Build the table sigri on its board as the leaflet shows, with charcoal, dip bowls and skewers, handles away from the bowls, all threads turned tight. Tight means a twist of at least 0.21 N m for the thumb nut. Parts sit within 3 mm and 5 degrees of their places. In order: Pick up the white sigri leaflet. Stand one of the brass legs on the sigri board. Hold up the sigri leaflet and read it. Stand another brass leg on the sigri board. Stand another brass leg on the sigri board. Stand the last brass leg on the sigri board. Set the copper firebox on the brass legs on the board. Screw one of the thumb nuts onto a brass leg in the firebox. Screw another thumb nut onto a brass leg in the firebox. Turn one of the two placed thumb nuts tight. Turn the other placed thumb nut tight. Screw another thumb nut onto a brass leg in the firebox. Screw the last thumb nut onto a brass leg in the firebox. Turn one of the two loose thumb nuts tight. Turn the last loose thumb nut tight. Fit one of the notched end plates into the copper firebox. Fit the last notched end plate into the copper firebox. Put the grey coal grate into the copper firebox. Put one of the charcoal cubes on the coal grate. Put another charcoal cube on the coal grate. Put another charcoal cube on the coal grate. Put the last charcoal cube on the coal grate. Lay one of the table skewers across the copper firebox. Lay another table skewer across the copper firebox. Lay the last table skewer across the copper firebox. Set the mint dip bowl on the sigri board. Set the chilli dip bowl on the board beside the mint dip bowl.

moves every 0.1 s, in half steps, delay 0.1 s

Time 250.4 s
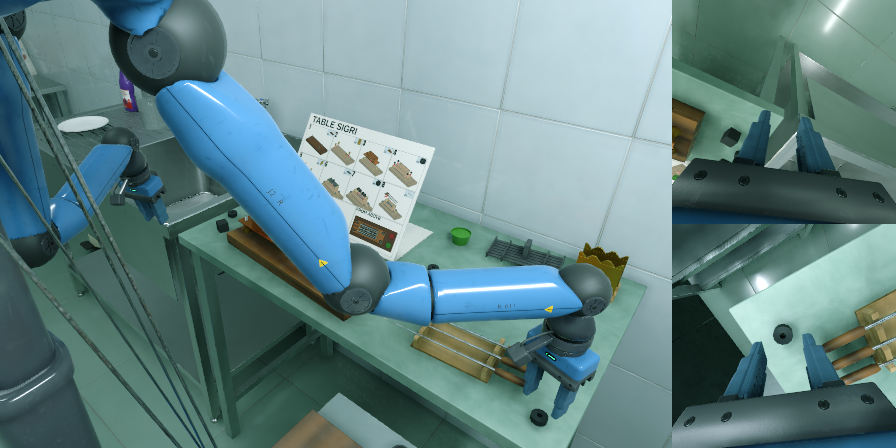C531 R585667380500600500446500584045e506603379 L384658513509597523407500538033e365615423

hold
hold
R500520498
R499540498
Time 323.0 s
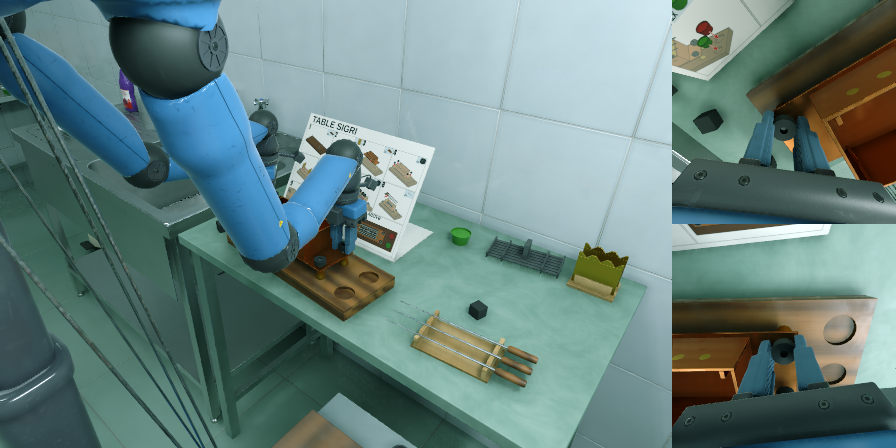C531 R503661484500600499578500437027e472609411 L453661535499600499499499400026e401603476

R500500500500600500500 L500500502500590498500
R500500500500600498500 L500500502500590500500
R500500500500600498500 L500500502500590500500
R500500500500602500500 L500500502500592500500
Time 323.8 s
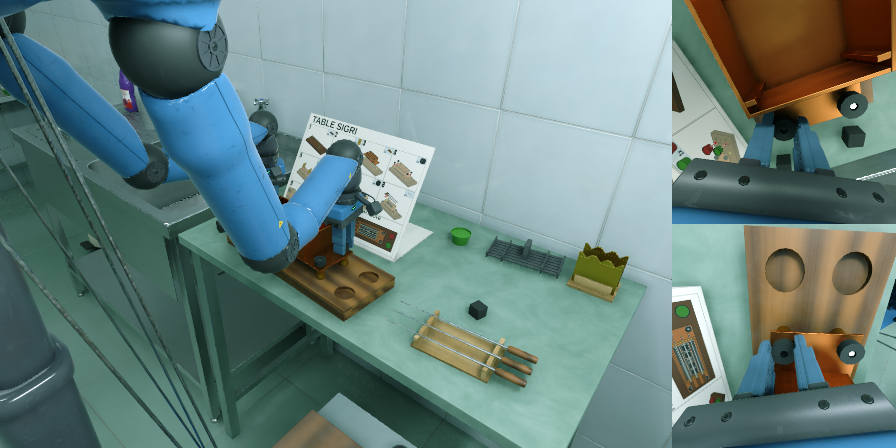C531 R503661484500600500439500421027e472609411 L453661535499600500401499484026e400603475

R500500500500602500500 L500500502500592500500
R500500500500602500500 L501500502500590500500
R500500500498600500500 L501500502500590500500
R500500500498602500500 L501500502500590500500
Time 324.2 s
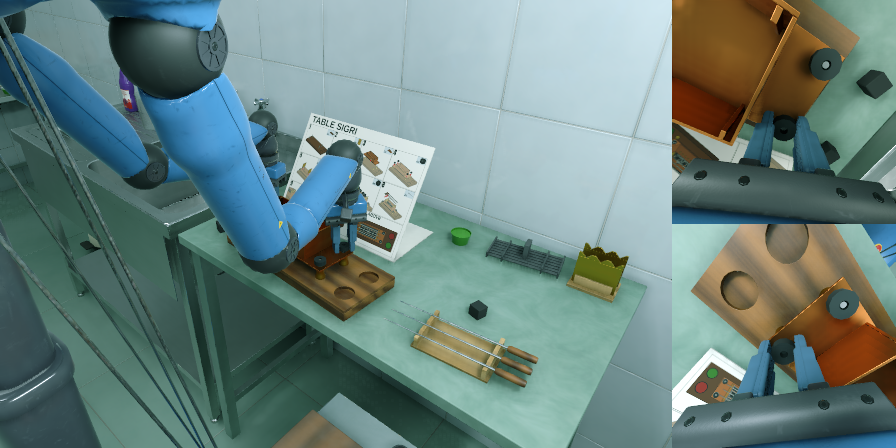C531 R503661484500600500401500487027e472609411 L453661535499600500414500552026e400603475

R500500500500602500500 L501500502498590500500
R500500500500600500500 L501500502498592500500
R498500500500602500500 L501500502500592500500
R498500500500602500500 L501500502500590500500
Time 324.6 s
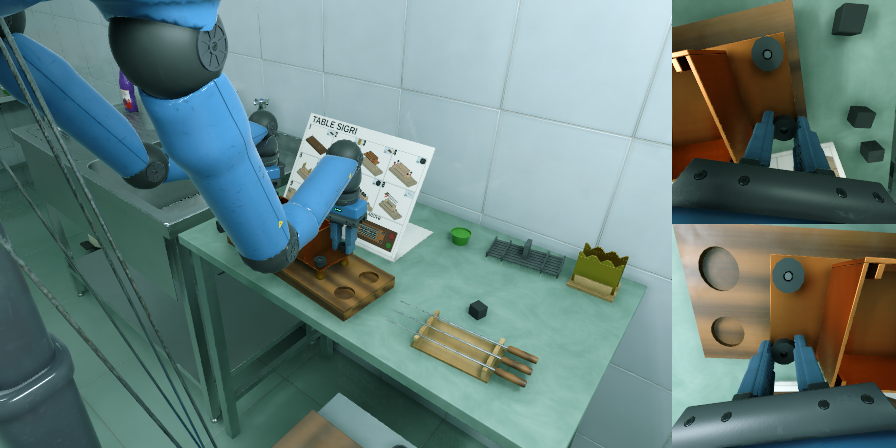C531 R503661484500600500421500561027e472609411 L453661535499600500468500595026e400603475

R498500500500600500500 L502500500498590500500
R500500500500600500500 L502500500498592500500
R500500500500602500500 L502500500498592500500
R500500500500602500500 L502500500498590500500
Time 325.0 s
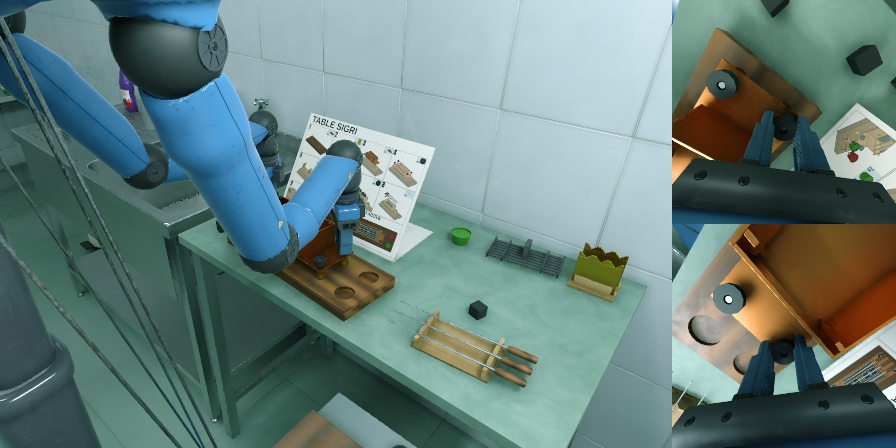C531 R503661484500600500487500599027e472609411 L453661535499600500537500593026e400603475

R500500500500602500500 L502500500498590500500
R498500500500600500500 L502500500498592500500
R498500500500600500500 L502500500498592500500
R500500500500602500500 L502500500498590500500
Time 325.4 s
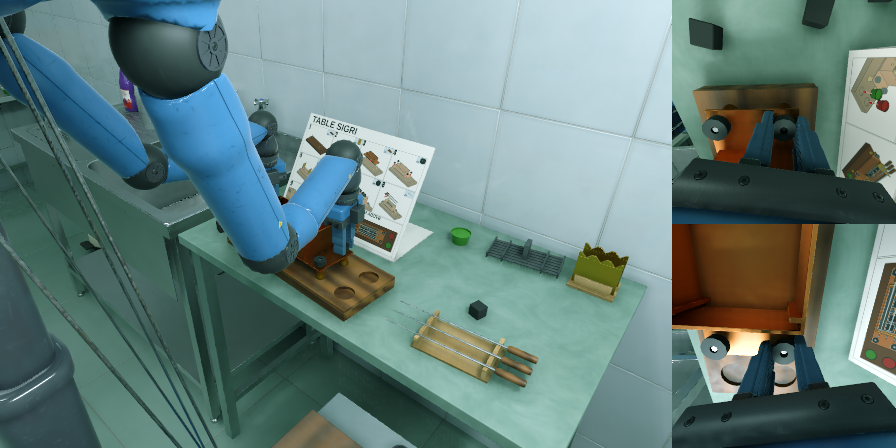C531 R503661484500600500560500580027e471609411 L453661535500600500588500547026e400603475

R500500500500602500500 L502500500498590501500
R500500500500602500500 L500500500498592501500
R500500500500602500500 L500500500498592500500
R500500500500594500510 L500500500500584500510
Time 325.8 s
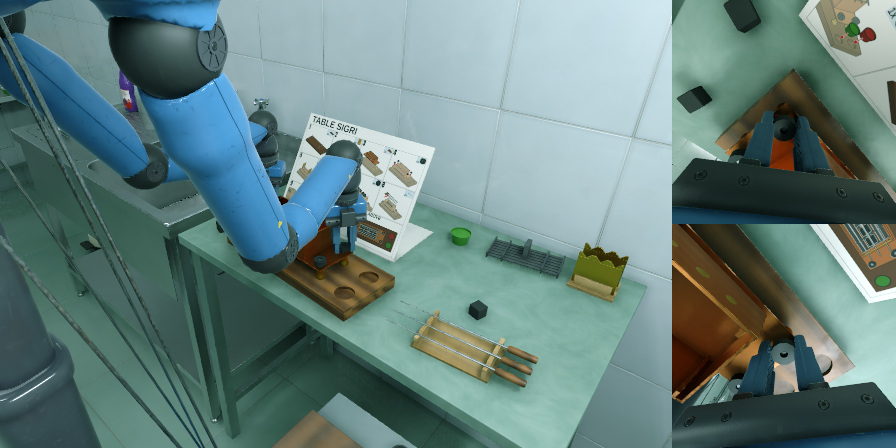C531 R503661484500600500599500513027e471609411 L453662535500600500598500478026e400603475

R500500500500558500509 L500500500500552502509
hold
L500500500500502500500
hold
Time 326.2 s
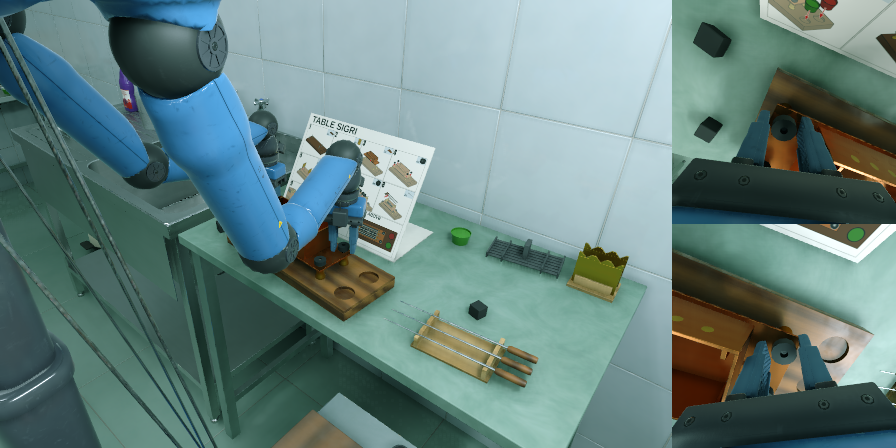C531 R503661484500600500597500478036e471609411 L453662535499600500586500449036e400603475

hold
R499500498500492500500 L500500500500492500500
R499500498500456500500 L500498500500460500500
R500500500500418500500 L500498500500426500500
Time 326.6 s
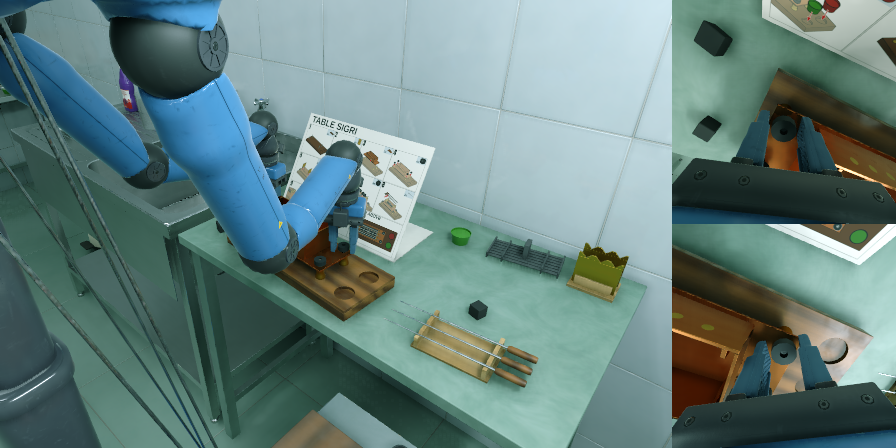C531 R503661484500600500599500485036e471609411 L453662535500600500589500455035e400603475

R500498500500402500500 L500500500500412500500
R500498500500400500500 L500500500500410500500
R500500500500400500500 L500498500500410500500
R500500500500400500500 L500498498500410500500
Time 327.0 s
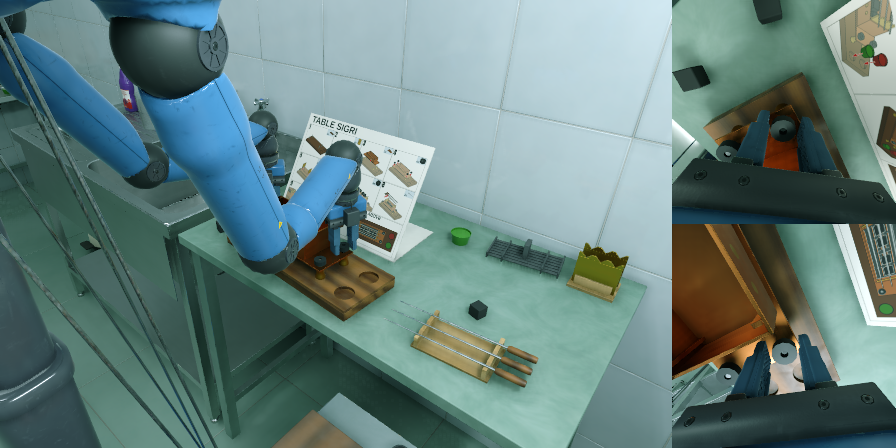C531 R503661484500600500583500556036e471609411 L453662535500600499598500520035e400603475

R500500500500398500500 L500500498502410500500
R500498500500398500500 L499500498502410500500
R500498500500400500500 L498500500500410500500
R500500500500398500500 L500500500500408500500
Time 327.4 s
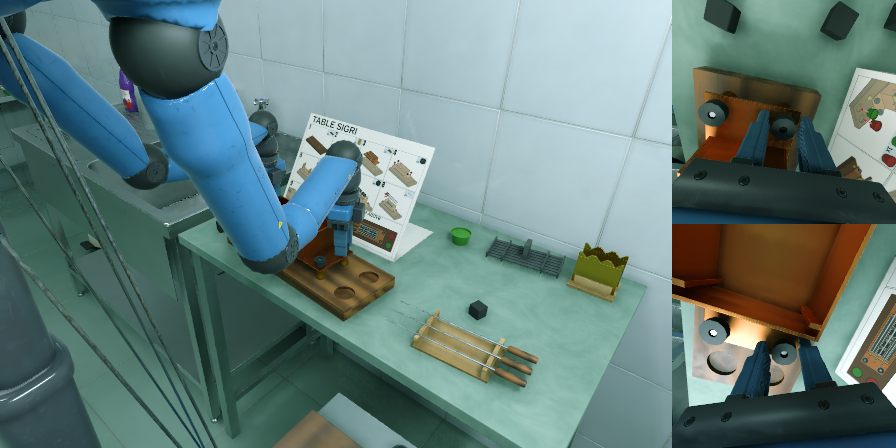C531 R503661484500600500519500598036e471609411 L453661535500600500562500578035e400603475

R500500500498398500500 L500500500500408500500
R500500500498400500500 L500500500500410500500
R500500500500400502500 L500498500500410500500
R499500498500398502500 L500498500500410500500
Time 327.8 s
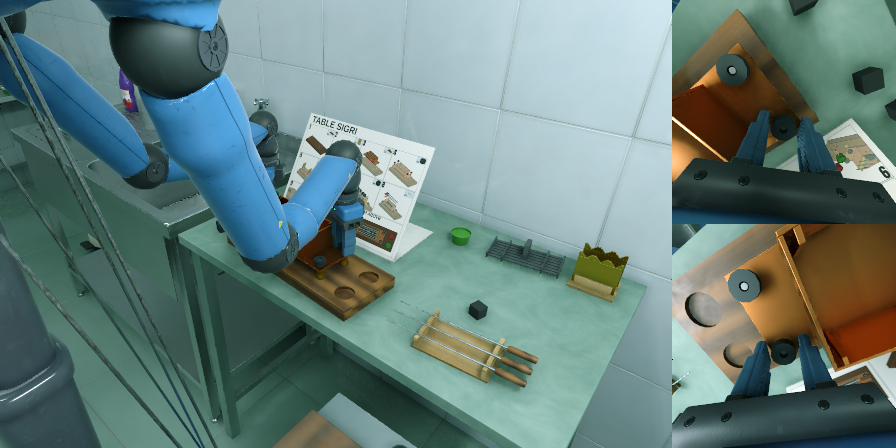C531 R503661484500600500444500583036e471609411 L453662535499600500496500600035e400603475

R499498498500398500500 L500500500500410500500
R500498500500400500500 L500500500500408500500
R500500500500400500500 L500498500500408500500
R500500500500398500500 L500498500500410500500
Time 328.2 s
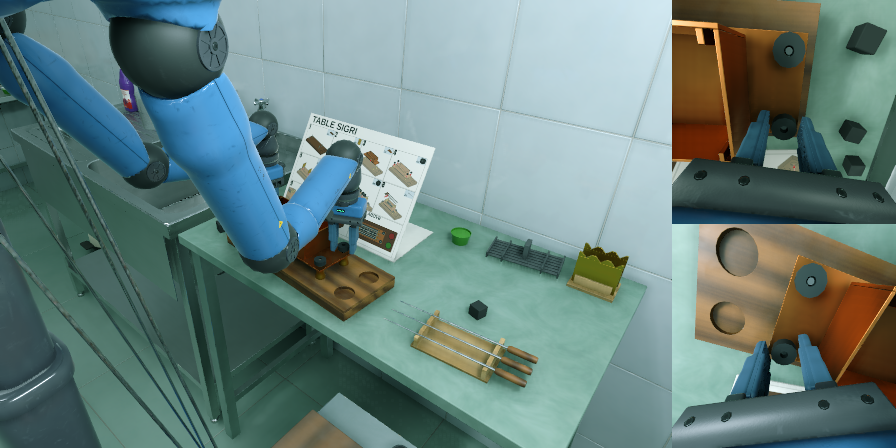C531 R503661484500600500402500519036e471609411 L453662535499600499432500574035e400603475

R500500500500398500500 L500500500500410500500
R500498500500400500500 L498500500500410500500
R500498500500400500500 L498498500502410500500
R498500500500398500500 L500498498502410500500
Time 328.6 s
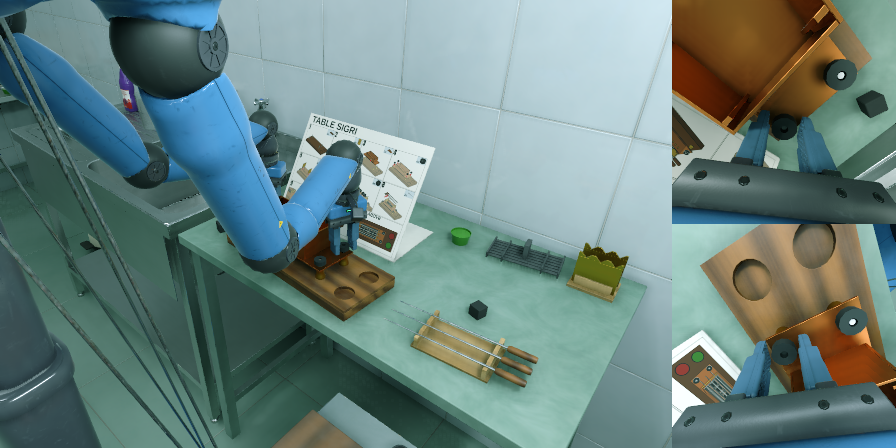C531 R504661484500600500417500445036e472609411 L453662535499600499401500513035e400603475

R499500498500398500500 L500500498500408500500
R500500498500398500500 L500500500500408500500
R500500500500398500500 L500500500500410500500
R500500500500400500500 L500500500500410500500
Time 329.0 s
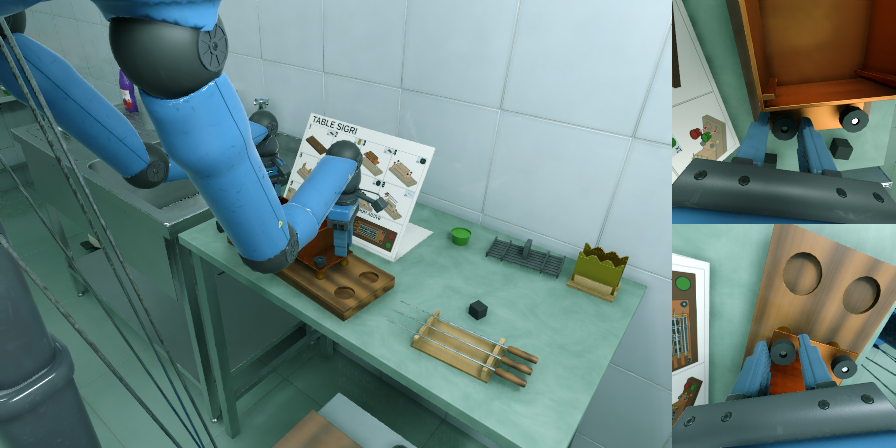C531 R503661484500600500481500402036e471609411 L453662535499600499416499445035e401603475

R500498500500400500500 L500498500502408500500
R500498500500398500500 L500498500502408500500
R500500500500398500500 L500500500500410500500
R500500500500406500500 L500500500500416500500
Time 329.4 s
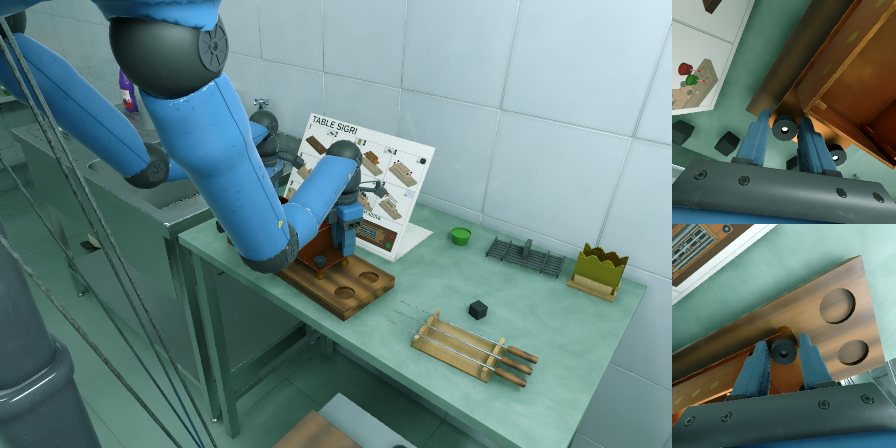C531 R503661484500600500556500417036e471609411 L453662535499600499472499404035e401603475

R500500500500442500500 L500498500500448500500
hold
hold
R500498500500500500480 L500500500502500500480
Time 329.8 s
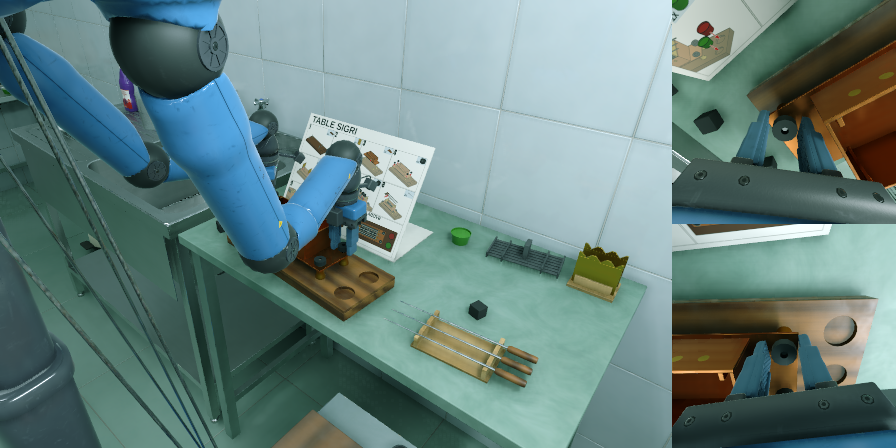C531 R503661484500600500581500441036e471609411 L453661535499600499503499400035e401603476

hold
L499500498
hold
hold
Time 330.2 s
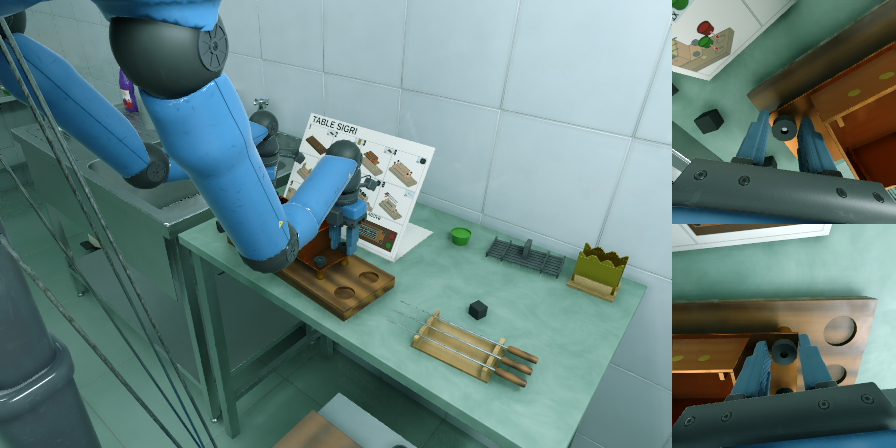C531 R504661484500600500581500442033e471609411 L453662535499600500503500400031e401603475

hold
hold
hold
R499500498500544500500 L500500500498540500500
R499500498500588500500 L500500500498578500500
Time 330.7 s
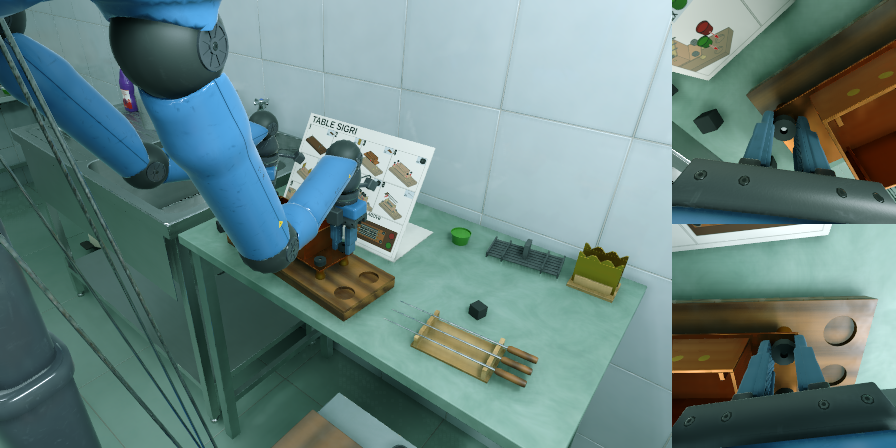C531 R504661484500600500578500437027e471609411 L453662535499600500498500400026e400603475

R499500498500600500500 L500500502498590500500
R498500500500602500500 L500500502498592500500
R498500500500602500500 L500500502498590500500
R498500500500600500500 L500500502498590500500
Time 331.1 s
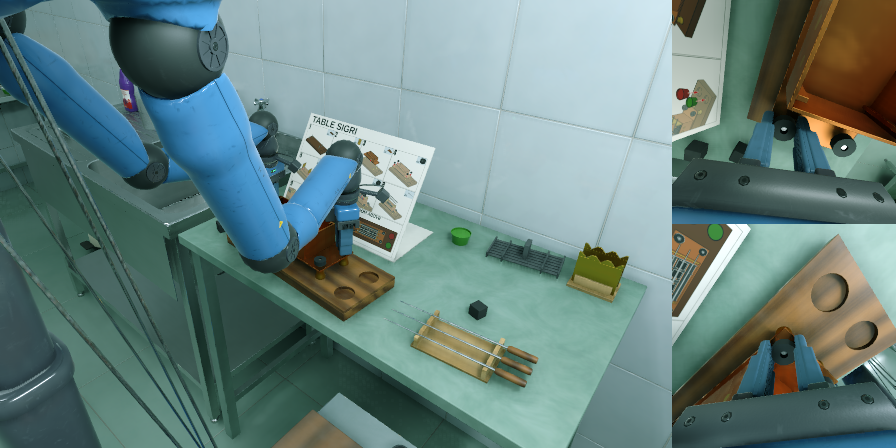C531 R504661484500600500512500401027e472609411 L453662535499600500435499424026e400603475

R498500500500602500500 L500500502498592500500
R498500500500602500500 L500500502498592500500
R498500500500602500500 L500500502498592500500
R498500500500602500500 L501500502498592501500
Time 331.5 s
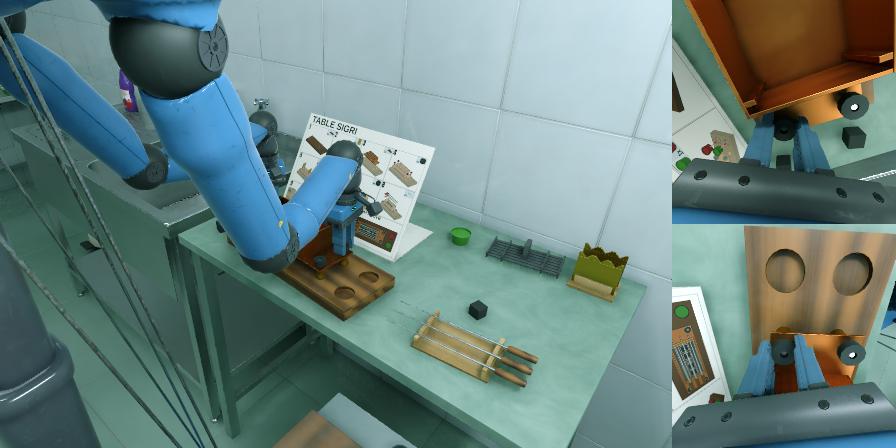C531 R504661484500600500439500421027e472609411 L453662535500600500401500483026e400603475

R498500500500600500500 L501500502500592502500
R500500500500600500500 L501500502500592500500
R500500500500602500500 L501500502500592500500
R500500500500602500500 L501500502500592500500
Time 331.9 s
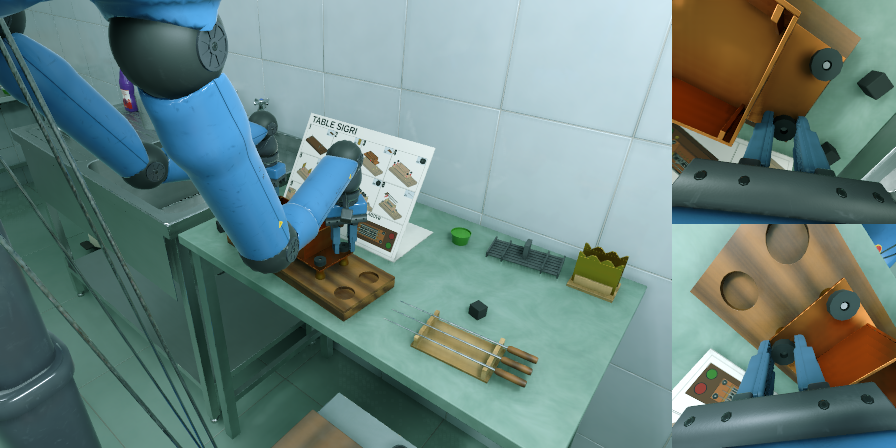C531 R503661484500600500401500487027e472609411 L453662535499600499414500551026e400603475

R500500500500602500500 L501500502500592500500
R500500500498600500500 L501500502500592500500
R500500500498600500500 L501500502500592500500
R500500500500602500500 L501500502500592500500
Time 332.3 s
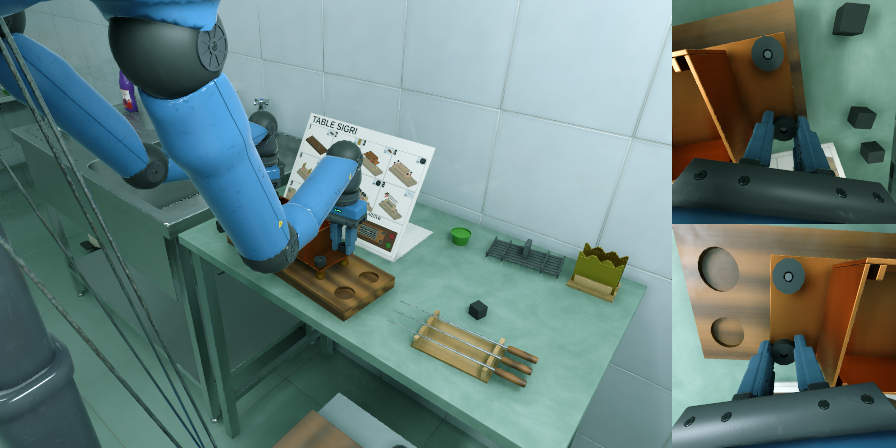C531 R503661484499600500420500561027e472609411 L453662535499600500468500595026e400603475

R500500500500602500500 L502500500500592500500
R500500500498602500500 L502500500500592500500
R500500500498602500500 L502500500498592500500
R500500500498600500500 L502500500498592500500
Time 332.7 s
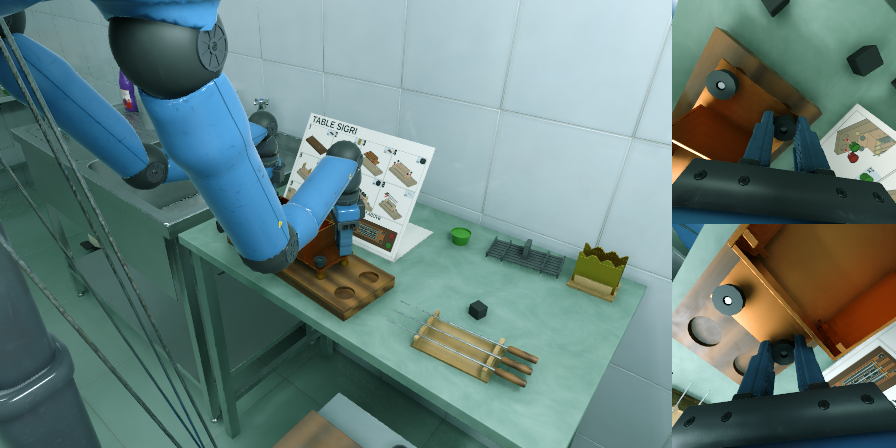C531 R503661484500600500487500599027e471609411 L453662535499600500537500593026e400603475

R500500500498600500500 L502500500498592500500
R500500500498602500500 L502500500498592500500
R500500498498602500500 L502500500498592500500
R500500498498602500500 L502500500498592501500
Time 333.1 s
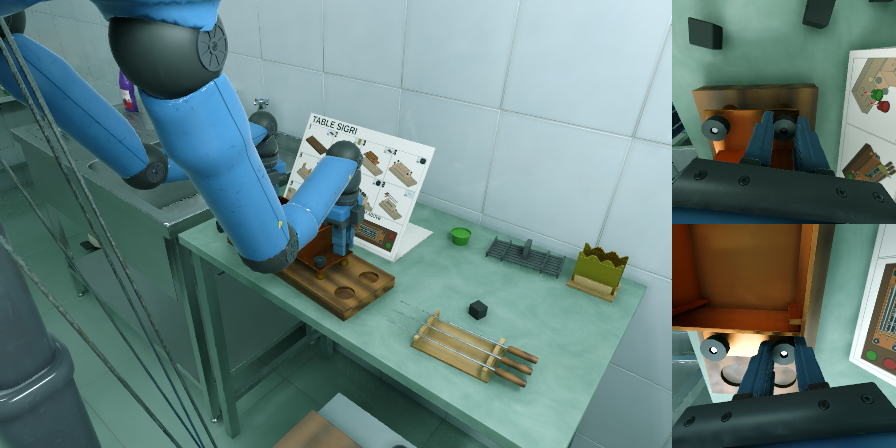C531 R503662484500600500561500580027e471609411 L453662535500600500588500547026e400603475

R500500498500602500500 L500500500498592501500
R500500498500600500500 L500500500500590500500
R500500498500600500500 L500500500500590500500
R500500498500594500510 L500500500500586500510
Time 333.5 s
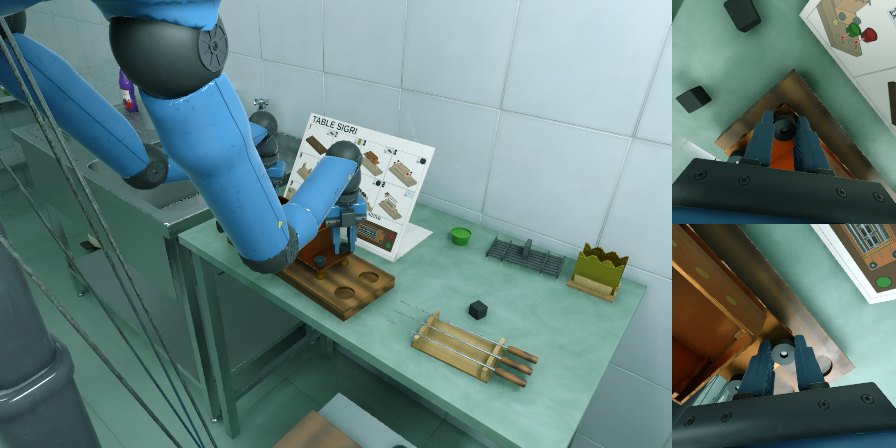C531 R503662484500600500599500514027e471609411 L453662535500600500598500479026e400603475

R500500498500560500508 L500500500500552500509
L500500500500518502500
hold
hold
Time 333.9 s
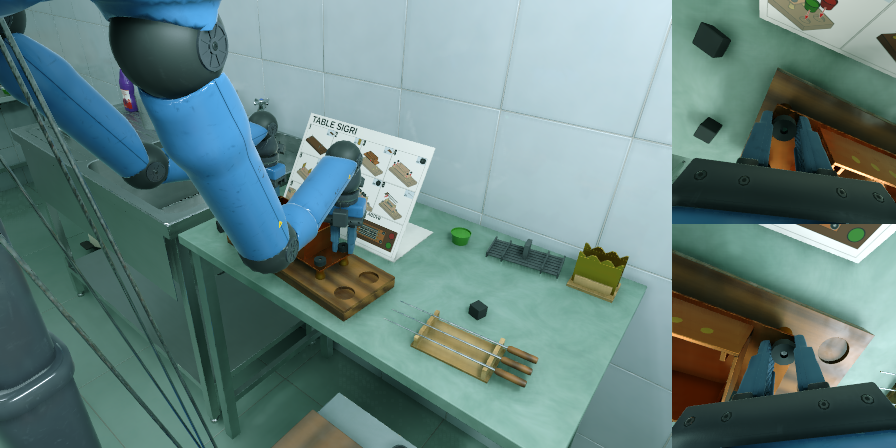C531 R503662484500600500597500478029e471609411 L453662535499600500586500448036e400603475

L500498500500498500500
R500498500500492500500 L500498500500492500500
R498498500500456500500 L500498500500460500500
R498500500500418500500 L500500500500426500500
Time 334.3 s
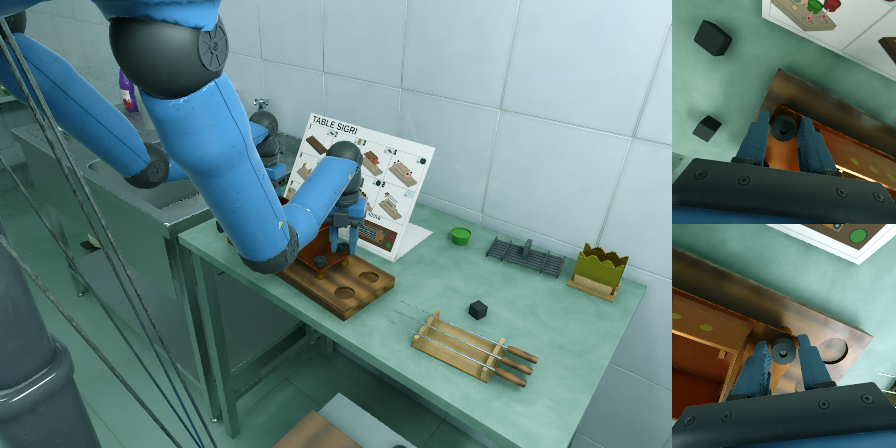C531 R504662484500600500599500485035e471609411 L453662535499600499589501455035e401603475

R500500500500402500500 L500500500500412500500
R500500500500400500500 L500498500502410500500
R500500500500398500500 L500498498502410500500
R500500500500398500500 L500500498500410500500
